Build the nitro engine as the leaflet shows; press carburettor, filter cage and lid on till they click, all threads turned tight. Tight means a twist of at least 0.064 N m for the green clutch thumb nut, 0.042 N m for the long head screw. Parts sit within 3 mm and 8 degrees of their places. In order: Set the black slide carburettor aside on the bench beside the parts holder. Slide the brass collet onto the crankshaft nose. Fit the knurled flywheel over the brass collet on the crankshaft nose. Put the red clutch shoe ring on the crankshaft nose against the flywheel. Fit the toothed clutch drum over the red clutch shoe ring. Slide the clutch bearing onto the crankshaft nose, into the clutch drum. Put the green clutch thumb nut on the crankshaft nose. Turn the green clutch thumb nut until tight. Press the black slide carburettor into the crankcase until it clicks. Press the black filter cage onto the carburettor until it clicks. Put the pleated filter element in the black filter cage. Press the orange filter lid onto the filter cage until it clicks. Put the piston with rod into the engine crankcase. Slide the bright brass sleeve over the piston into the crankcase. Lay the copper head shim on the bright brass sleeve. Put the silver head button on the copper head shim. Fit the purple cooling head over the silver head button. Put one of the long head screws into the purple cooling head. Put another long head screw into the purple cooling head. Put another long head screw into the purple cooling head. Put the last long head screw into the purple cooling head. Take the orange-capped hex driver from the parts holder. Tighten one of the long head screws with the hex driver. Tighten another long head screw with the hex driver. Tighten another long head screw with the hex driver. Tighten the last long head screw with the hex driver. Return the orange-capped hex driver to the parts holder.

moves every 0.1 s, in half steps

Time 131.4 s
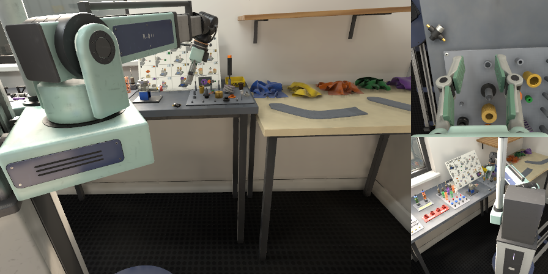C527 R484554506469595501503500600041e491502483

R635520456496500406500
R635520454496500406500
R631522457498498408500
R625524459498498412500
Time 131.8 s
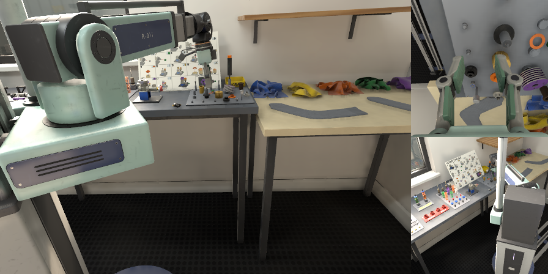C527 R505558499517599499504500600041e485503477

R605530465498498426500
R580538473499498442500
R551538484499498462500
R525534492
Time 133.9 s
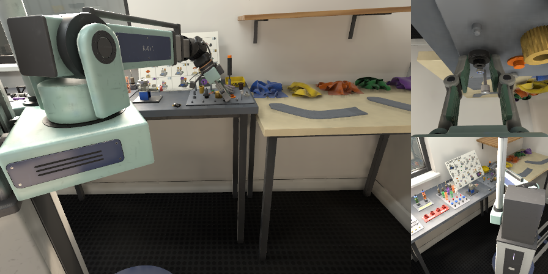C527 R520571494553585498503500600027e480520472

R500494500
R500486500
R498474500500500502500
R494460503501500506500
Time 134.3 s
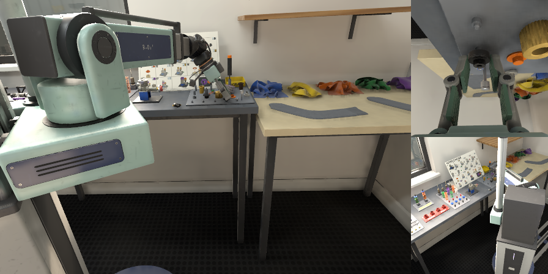C527 R520568494553585498503500600027e480518472

R482452506501500516500
R465446513501500530500
R442450521502500550500
R422458529502500566500
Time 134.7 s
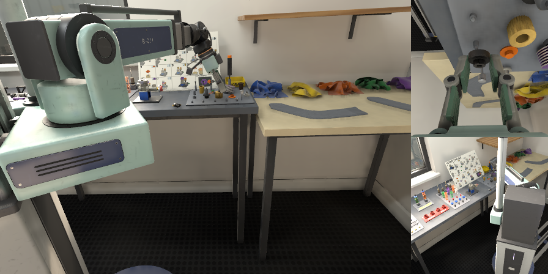C527 R515561496538593499504500600027e482509473

R407472534503500578500
R399486539503498584500
R393498539501498586500
R391504542502498588500
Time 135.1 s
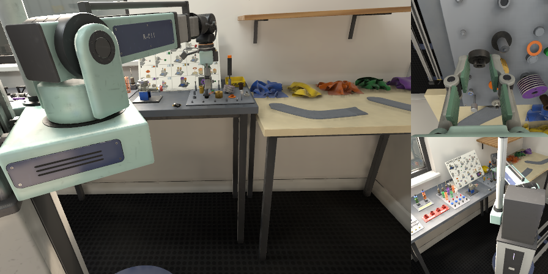C527 R499558502496600500503500600027e489503478

R389508542502500588500
R389508542504500588500
R389510542504500588500
R391512540502500588500
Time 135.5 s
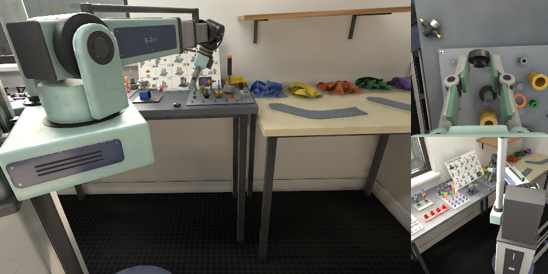C527 R484560507457590501503500600027e497508484

R395516539501500586500
R401518537501500580500
R412520530502502566500
R426522522500502552500
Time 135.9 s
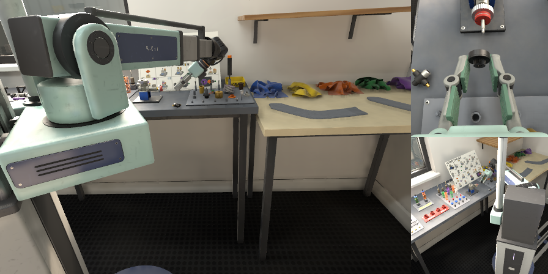C527 R467562514422562502503500600027e500522490

R447520513501502532500
R464516507500500518500
R482508504501500508500
hold
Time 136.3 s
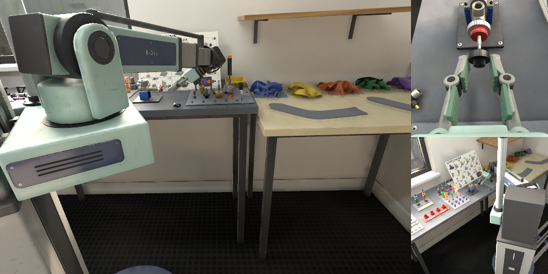C527 R462565515415553502503500600027e499530492

hold
R498502500
hold
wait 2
R496500500
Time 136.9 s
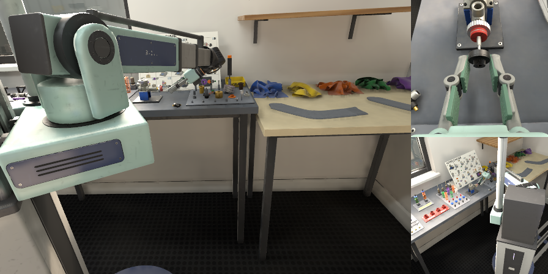C527 R461565515415553502503500600027e498531492

R492500501
R488500501
R486500499
R486500499
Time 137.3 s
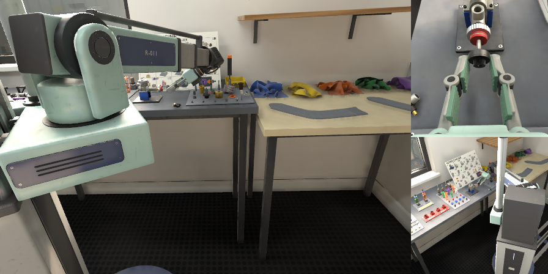C527 R460565515415553502503500600027e497531492

R486500499
R486500501
R486500501
R486500501
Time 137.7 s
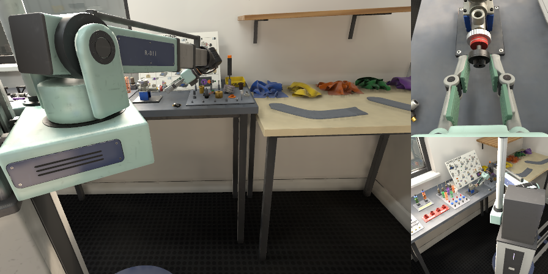C527 R458565515415553502503500600027e495531491

R486498501
R486498501
R486500501
R486500499
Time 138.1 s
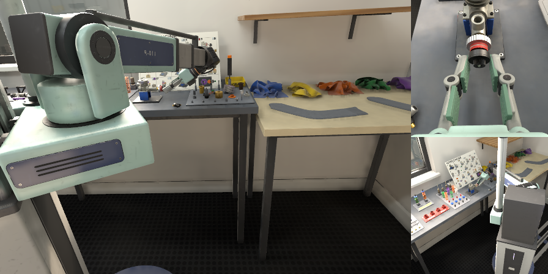C527 R455565515415553502503500600027e493530491

R484500499
R484500499
R486500501
R490500501
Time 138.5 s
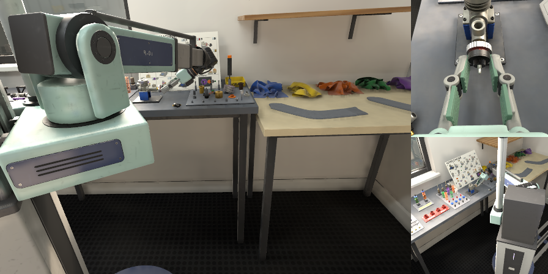C527 R453565515415553502503500600027e491531491

hold
hold
R498500500500500500511
hold
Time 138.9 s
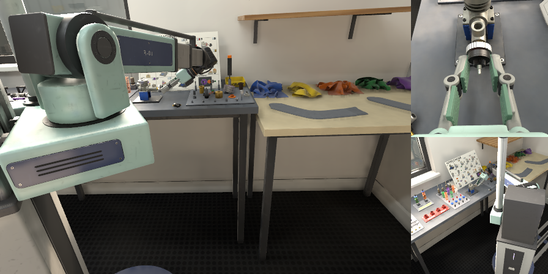C527 R453565515415553502503500600027e491530491

hold
hold
R502498500
R508496499
R516490499500500498500
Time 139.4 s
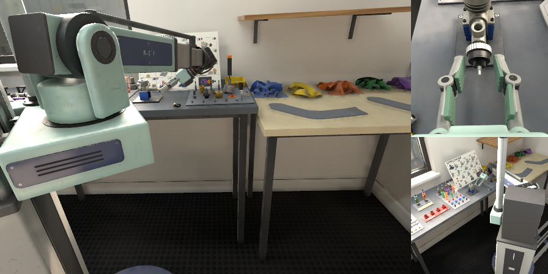C527 R453565515415553502503500600038e491530491

R538484495501500492500
R559480491504500482500
R587480482511498465500
R608484475515496446487
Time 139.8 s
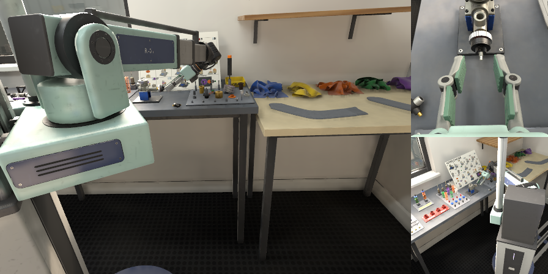C527 R460562514420559503503498600038e495525490

R628488467520494430500
R637490460521492420500
R645492457520490412500
R649492457518490408500
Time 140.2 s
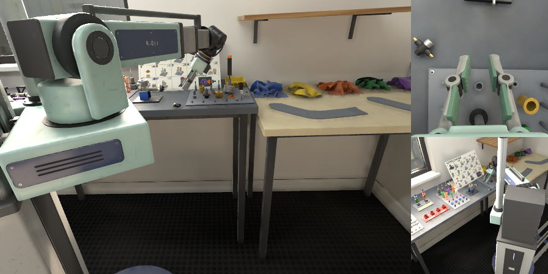C527 R480561509447584509496487599025e498512482

R649492457516488406500
R651490457512486405500
R651488457510486405500
R651488457506486405500
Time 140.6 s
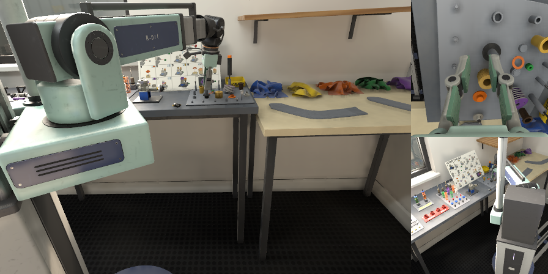C527 R503559502492599514483485597025e495504472

R645490457504486407500
R637492460500486412500
R614502466499488424500
R586514474499492442500
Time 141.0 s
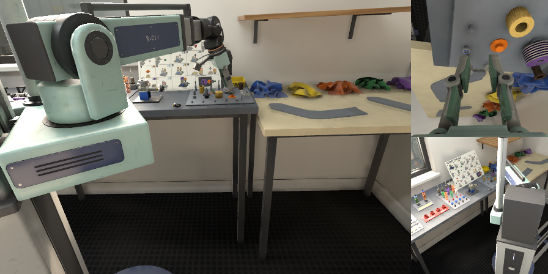C527 R524558496536592516471494596025e491506465

R555522485499496462500
R529524491
R512518497
hold
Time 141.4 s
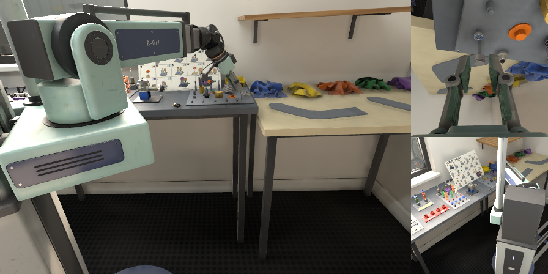C527 R531562494550585516469500595025e490512463

hold
hold
hold
R500510500
R500520502
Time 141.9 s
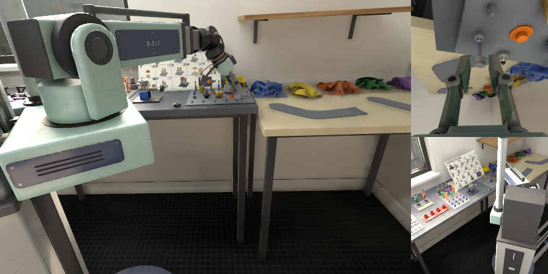C527 R531562494550585516469500595025e490513463

R500532502
R500538502500498498500
R500536500
R500528500
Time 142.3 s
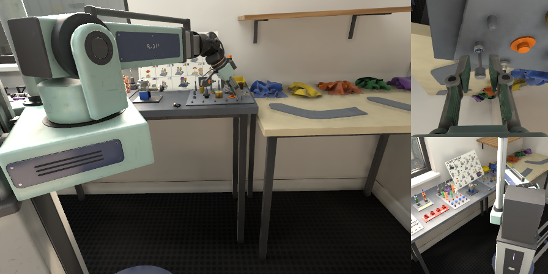C527 R531567494551585517469500595025e490517463

hold
R500508500500500500475
hold
hold
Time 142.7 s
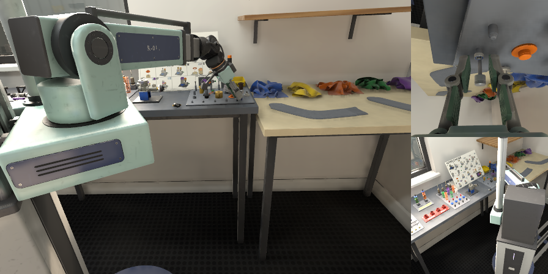C527 R531569494551585517468500595025e490519463

hold
hold
hold
hold
R500496500
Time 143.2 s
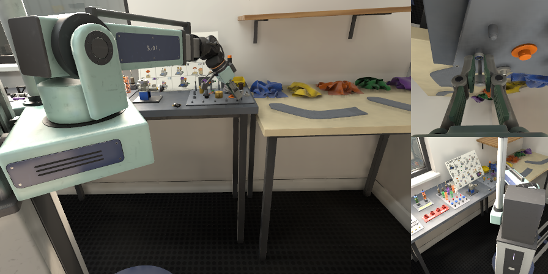C527 R531569494551585517468500595012e490519463

R500488500
R494476503500500504500
R486466505501502510500
R465462511502504524500
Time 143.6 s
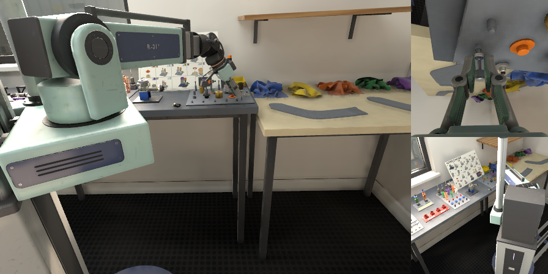C527 R531567494550585517468500595012e490516463

R443462517501506538500
R416468525501508556500
R396474533500510570500
R383482538499510580500
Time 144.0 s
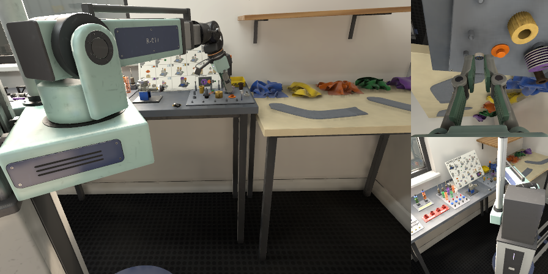C527 R520562497528595516474492596012e492508467

R375486541497512585500
R371486541495512587500
R371488539491512587500
R371488539489512587500
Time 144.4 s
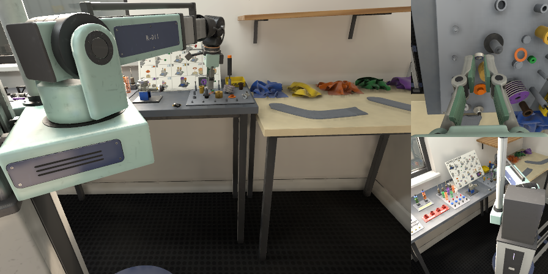C527 R503560503492599514484485597012e496504474

R371490539485510588500
R373494539483510588500
R375502539481508586500
R383516536479508582500
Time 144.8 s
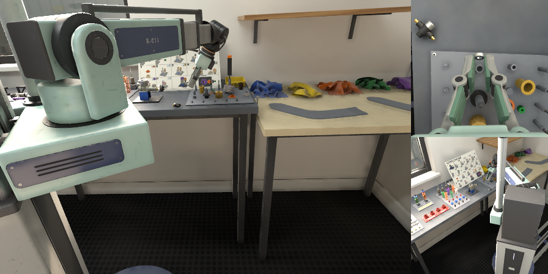C527 R481559509445583508497488599012e500511483

R390526534480506576500
R406532526481504564500
R422532521486504549500
R445526513491502531500
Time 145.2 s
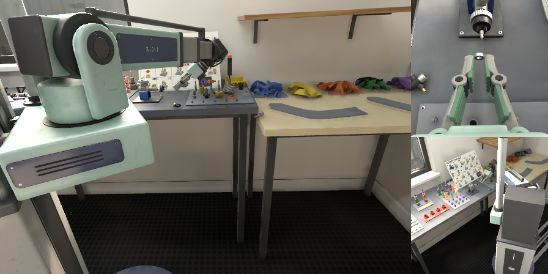C527 R466563514419559503502498600012e500526490

R464518507495502516500
hold
hold
hold
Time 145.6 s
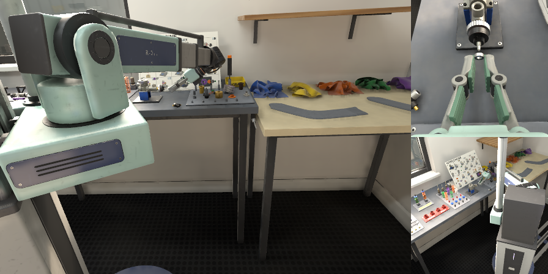C527 R462565515415553503503500600012e498530491

R498502500
hold
hold
hold
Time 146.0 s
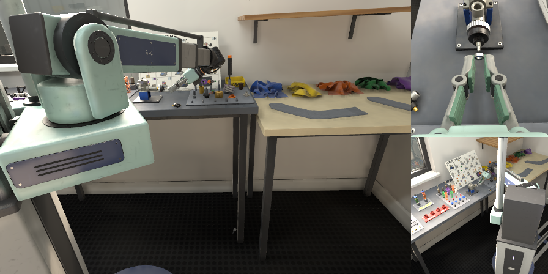C527 R461565515415553503503500600012e498531491

hold
hold
hold
hold
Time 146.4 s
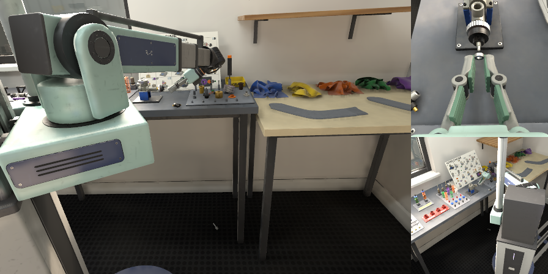C527 R461565515415553503503500600012e498531491

hold
hold
hold
hold
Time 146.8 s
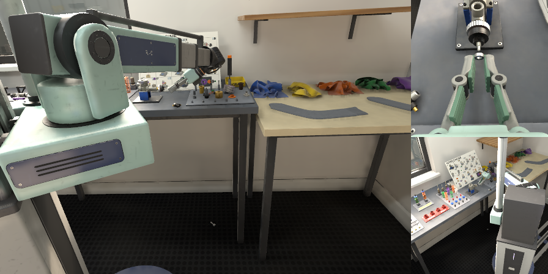C527 R461565515415553503503500600012e498531491

R498500500
R492500501
R488500499
R484500499
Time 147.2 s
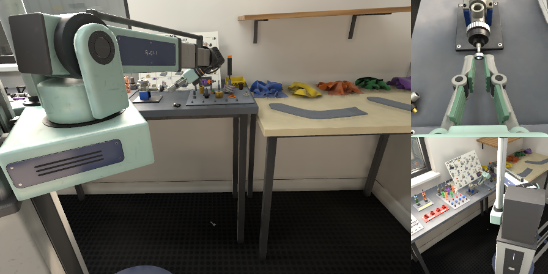C527 R460565515415553503503500600012e497531491

R484500499
R484500501
R486500501
R486500501
